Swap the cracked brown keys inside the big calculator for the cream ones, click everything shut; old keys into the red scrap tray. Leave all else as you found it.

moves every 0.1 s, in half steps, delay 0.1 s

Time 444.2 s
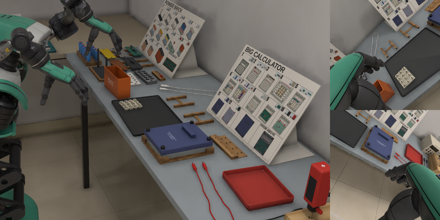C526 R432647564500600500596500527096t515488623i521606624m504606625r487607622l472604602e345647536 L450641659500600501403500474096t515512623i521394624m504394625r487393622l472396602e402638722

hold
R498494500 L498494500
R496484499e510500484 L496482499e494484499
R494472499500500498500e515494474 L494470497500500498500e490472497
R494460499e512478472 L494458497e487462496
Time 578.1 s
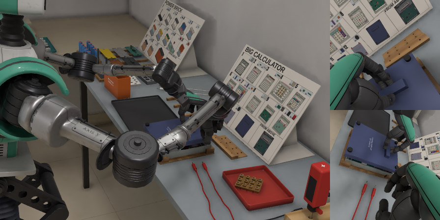C526 R538667551500600500491500600005t517533606i518561608m507544574r490540566l478539559e492632464 L531680602499600499410499457011t515472624i524446626m507445625r490457556l478458551e436649635

L500504500
L498508500
L498510500
L500510500e498498502
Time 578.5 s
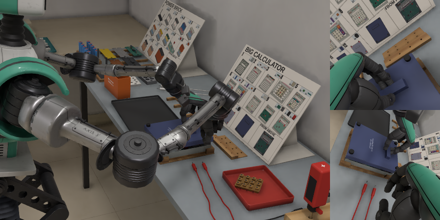C526 R538667551500600500491500600005t517533606i518561608m507544574r490540566l478539559e492632464 L532681602498600499411497455011t515472624i524446626m507445625r490457556l478458551e437649634

L500508500e501496504
hold
hold
hold
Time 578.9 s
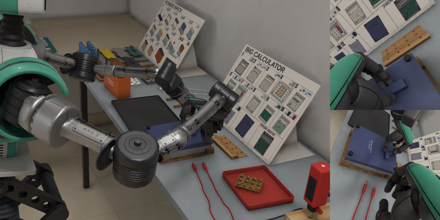C526 R538667551500600500491500600005t517533606i518561608m507544574r490540566l478539559e492632464 L532684602497600499411497455011t515472624i524446626m507445625r490457556l478458551e437648634

hold
L498502502498500500500
L499504504496502499500
L501506504496502499500
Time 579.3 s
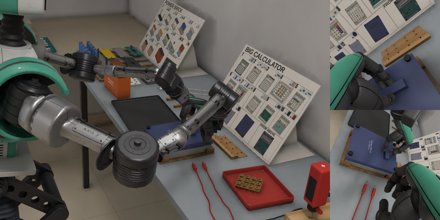C526 R538667551500600500491500600005t517533606i518561608m507544574r490540566l478539559e492632464 L532684602498600499411497455011t515472624i524446626m507445625r490457556l478458551e437649634

L500506502
L500506500
L500504498
L497504496
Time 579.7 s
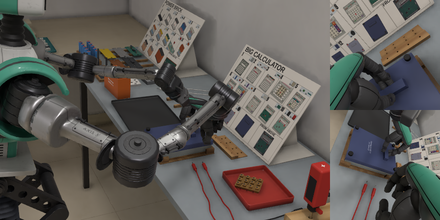C526 R538667551500600500491500600005t517533606i518561608m507544574r490540566l478539559e492632464 L532685603498600497410497456011t515472624i524446626m507445625r490457556l478458551e436649635

L497504492
L499502492
L497500490m499508497
L497502492
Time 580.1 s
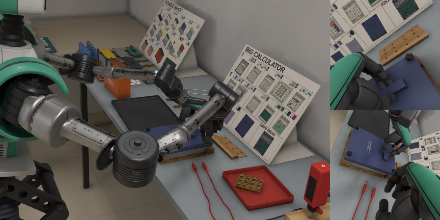C526 R538667551500600500491500600005t517533606i518561608m507544574r490540566l478539559e492632464 L532685602498600497410497456011t515472624i524446626m507445625r490457556l478458551e436650634

L499506496
L500508498
L500510498
L500510498
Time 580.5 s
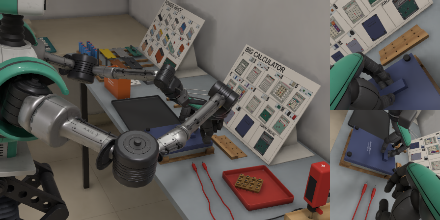C526 R538667551500600500491500600005t517533606i518561608m507544574r490540566l478539559e492632464 L532686602499600497410498456011t515471624i524445626m507445625r490457556l478458551e436650634

hold
hold
L502500500500500500500
hold
hold
hold
L500500500
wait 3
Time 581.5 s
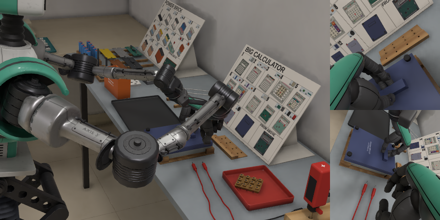C526 R538667551500600500491500600005t517533606i518561608m507544574r490540566l478539559e492632464 L532685602499600497410498456011t515472624i524446626m507445625r490457556l478458551e436650635

L500498500
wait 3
L500500500t503484495i498507497m499506497
Lt501494499i499503499m500502499
Lt500501500i500499500m500499500
Lt500501500i500499500m500499500
Lt500501500i500498500m500498500
Lt500502500i500498500m500498500
Lt500504500i500494500m500494500r500501501l500500501
Lt500505500i500489500m500490500r500502504l501502504
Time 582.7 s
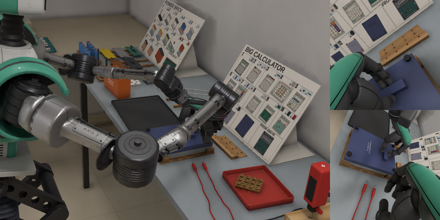C526 R538667551500600500491500600005t517533606i518561608m507544574r490540566l478539559e492632464 L532686602499600497410498456017t515475625i524443626m507442625r490457556l478458551e436650635

Lt500502500l500501503
Lt500499500r500501506l501502505
L500498500t500496500r500501505l500500503
L498486498502502500500r500501504l500500503
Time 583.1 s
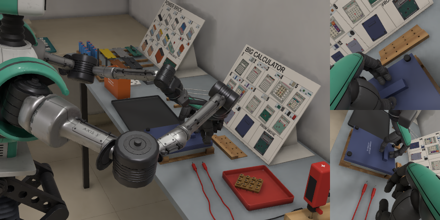C526 R538667551500600500491500600005t517533606i518561608m507544574r490540566l478539559e492632464 L532686602499600497410498456029t515477625i524432626m507433625r490459562l478460556e436650635

L494474497504504497500l500500502
L494466497504504497500r500500502
L496464499504504497500t500499500m499500500
L498476500l501500501
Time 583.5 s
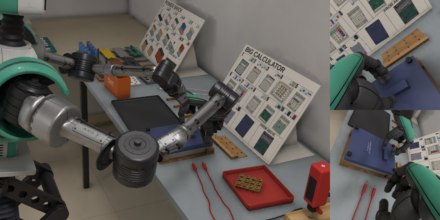C526 R538667551500600500491500600005t517533606i518561608m507544574r490540566l478539559e492632464 L531680602500600500409500458027t515474625i524432626m507433626r490460565l478460558e436649635

L498492500
Ll500501501
Ll500501501
R500498498 L501498504t500497500i500504500m500503500
R501496480 L505500522t500494500i500507500m500505500
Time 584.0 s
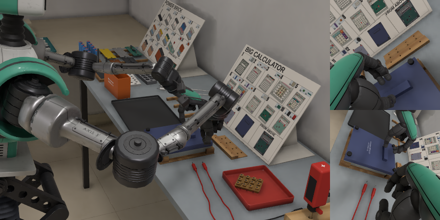C526 R538667551500600500491500600005t517533606i518561608m507544574r490540566l478539559e492632464 L531678602500600500409500459026t515474625i524432626m506433626r490460566l479461560e436648636

R502494455 L512500545i500507500m500505500
R505494435 L517502562t500495500i500507500m500506500
R505492423 L518504570t500495500i500506500m500506500
R505492419500500500500 L517512562t500495500m500506500
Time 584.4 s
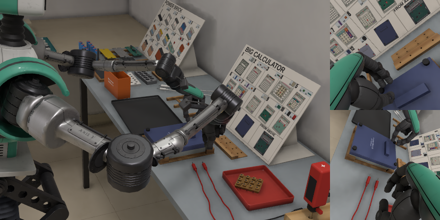C526 R539666541500600500491500600005t517533606i518561608m507544574r490540566l478539559e489631458 L533679612500600500409500459012t515467625i524441626m506440626r490460566l479461560e435647638

R505492421 L513518547t500497499i500504499m500502499
R505494435 L506522527t501490497i499506498m500505498r500500499l500499498
R503496451 L502522512t500499500i500500499m500501500r499500500l500499500
R502498471 L500518502i500498500
